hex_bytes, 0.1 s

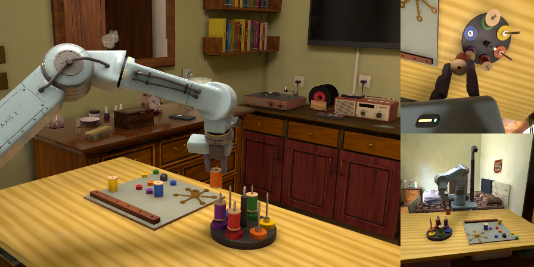R 58 352 1031, 10 94 32, 96 -1 -29, 29. Base. Camera 527, 0 25 97, 100 -1 0

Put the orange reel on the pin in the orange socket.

7B591D7CD800800800A62800800800
